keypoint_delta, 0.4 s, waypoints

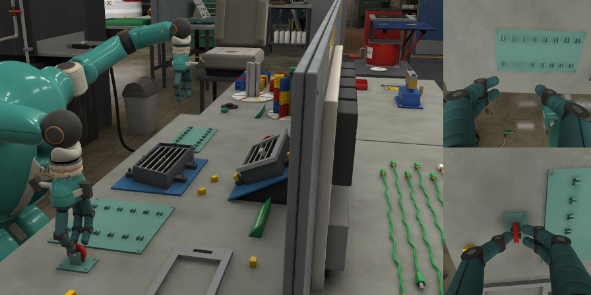R -288 501 894, 1 100 4, 23 -4 97, 15, tips 0 -16 145, 12 16 147, -12 17 146. L -139 411 1788, 0 100 0, -25 0 -97, 60, tips 0 39 145, 12 -38 147, -12 -38 147. Base. Camera 554, 0 32 95, 100 0 0

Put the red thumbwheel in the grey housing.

R501505499503499513497501487t500508500i500492500m500494500 L500500499501500506499499497t500500500i500500500m500500500 B501500500
